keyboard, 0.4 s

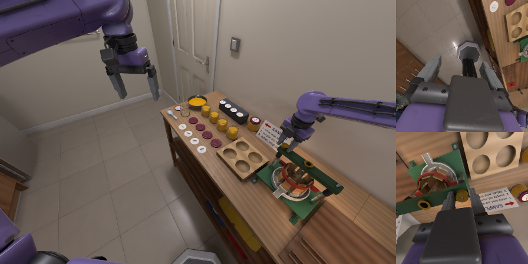R 378 477 393, 0 100 -1, -44 1 90, 38. L -178 226 385, 0 100 0, 99 0 -11, 94. Base. Camera 709, 0 71 70, 100 0 0

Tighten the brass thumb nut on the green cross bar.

R> q44
